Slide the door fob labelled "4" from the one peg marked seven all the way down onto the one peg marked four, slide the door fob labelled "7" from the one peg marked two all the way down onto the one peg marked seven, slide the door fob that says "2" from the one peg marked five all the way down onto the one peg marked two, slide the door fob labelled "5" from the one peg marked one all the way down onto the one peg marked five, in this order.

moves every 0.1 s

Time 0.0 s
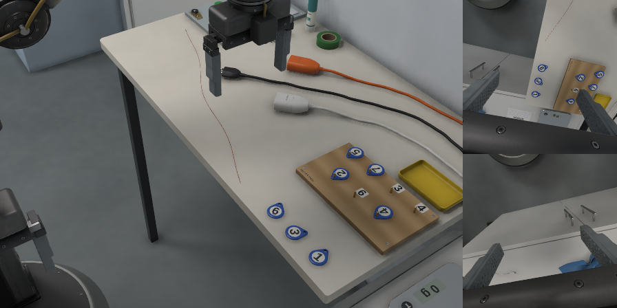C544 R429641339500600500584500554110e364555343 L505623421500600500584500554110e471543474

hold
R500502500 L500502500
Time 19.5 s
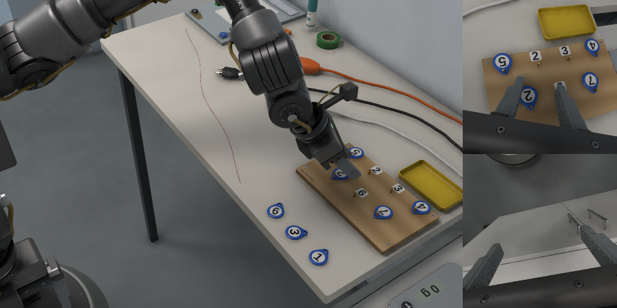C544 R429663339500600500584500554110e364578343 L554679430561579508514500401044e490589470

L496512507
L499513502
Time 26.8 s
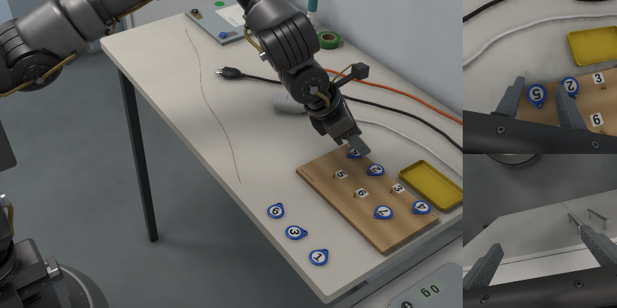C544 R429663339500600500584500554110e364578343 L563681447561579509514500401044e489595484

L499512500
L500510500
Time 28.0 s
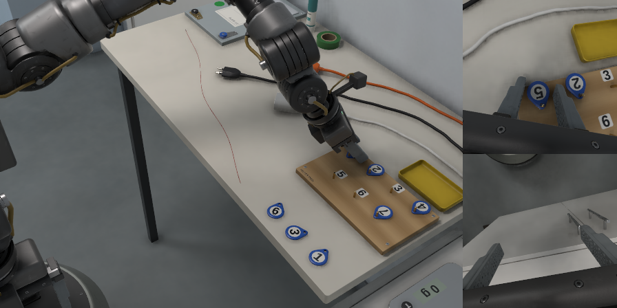C544 R429663339500600500584500554110e364578343 L563685447561579509514500401033e490598484

L500500500500500500460
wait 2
L500498500
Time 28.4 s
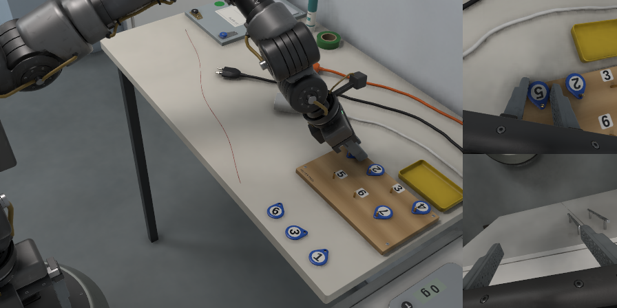C544 R429663339500600500584500554110e364578343 L563685447561579509514500401031e490598484

L500496500
L500493500
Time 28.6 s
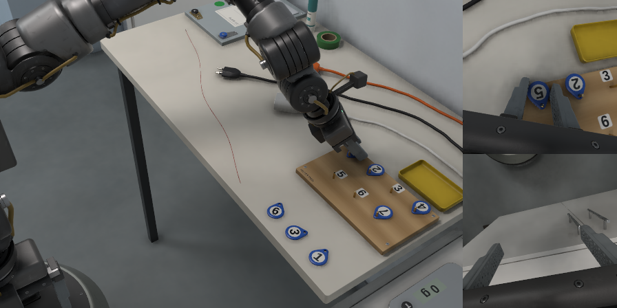C544 R429663339500600500584500554110e364578343 L563685447561579509514500401031e490598484

L500490500
L499487500
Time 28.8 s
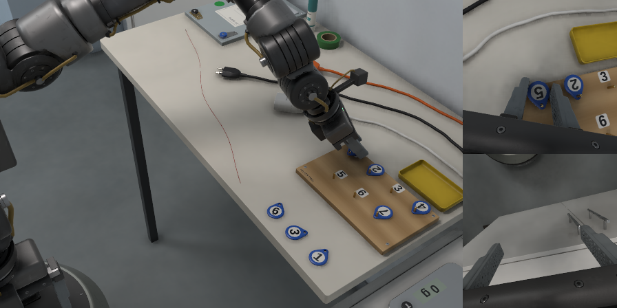C544 R429663339500600500584500554110e364578343 L563683447561579509514500401031e490597484

L499485500
L498487497
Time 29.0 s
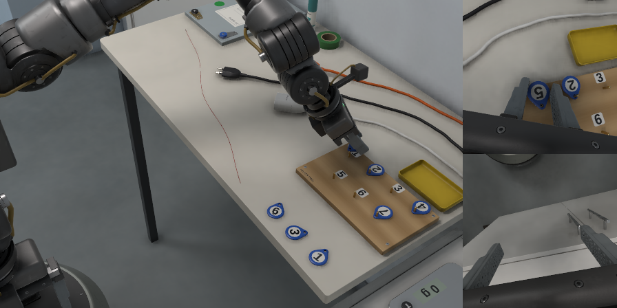C544 R429663339500600500584500554110e364578343 L563680447561579509514500401031e489595484

L496490493
L492493487
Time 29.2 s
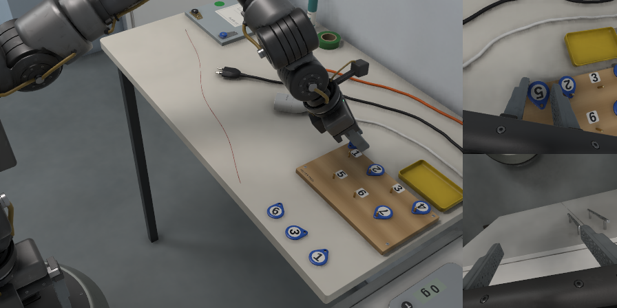C544 R429663339500600500584500554110e364578343 L562678446561579509514500401031e488594483

L487496481
L484498476
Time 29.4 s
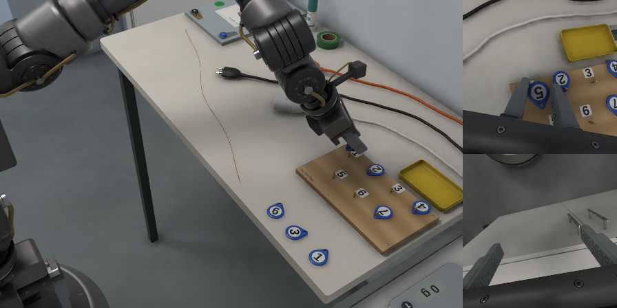C544 R429663339500600500584500554110e364578343 L560677442561579509514500401031e488592481

L482501474
L484504477
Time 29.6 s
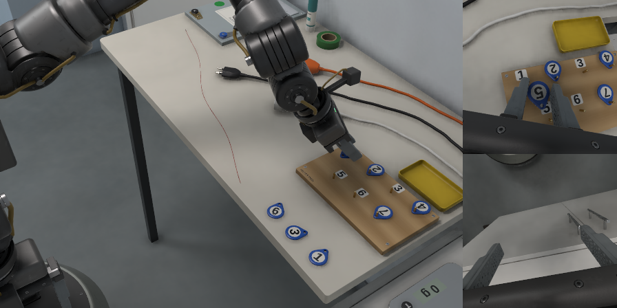C544 R429663339500600500584500554110e364578343 L556677437561579509515500401031e489590476

L488506483
L494507491
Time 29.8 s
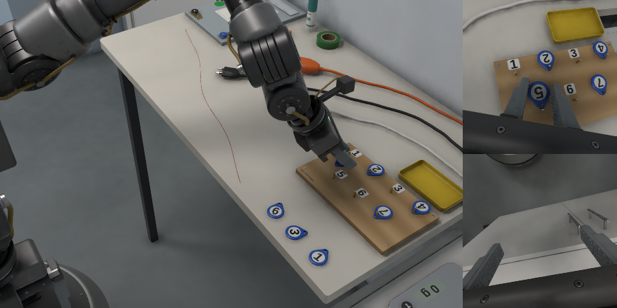C544 R429663339500600500584500554110e364578343 L554678433561579509515500401031e489590473

L497507497
L499506500
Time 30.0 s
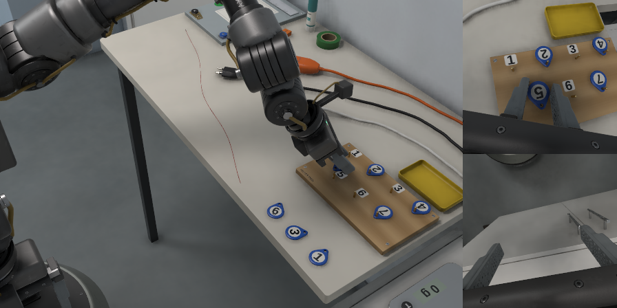C544 R429663339500600500584500554110e364578343 L553680432561579509515500401031e490590472

hold
hold
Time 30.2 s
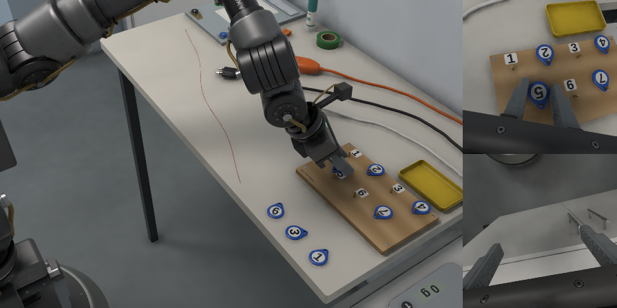C544 R429663339500600500584500554110e364578343 L553681432561579509514500401031e490591472

hold
hold
L500501499
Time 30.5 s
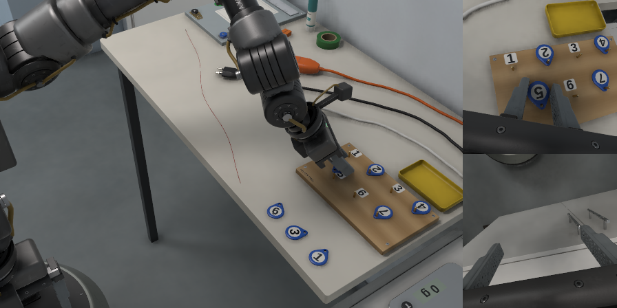C544 R429663339500600500584500554110e364578343 L553680432561579509514500401031e490591472

L500502499
L500502499
